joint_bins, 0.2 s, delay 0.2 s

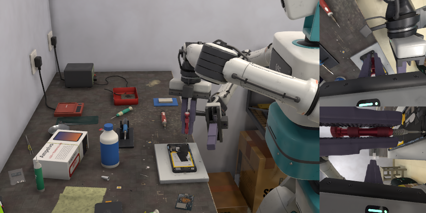R joints 31 65 -74 126 -7 22 -29, 311 -11 86, 15 99 -5, -16 -3 -99, 0. L joints 104 -17 -103 72 107 -85 162, 380 -129 75, 3 13 -99, -97 24 0, 11. Torso joints 275. Base. Camera 432 973 646, 3 -91 -41, -100 -4 1

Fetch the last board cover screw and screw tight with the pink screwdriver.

128 128 128 128 128 128 128 1 128 128 128 128 128 128 128 0 128 128 128 128
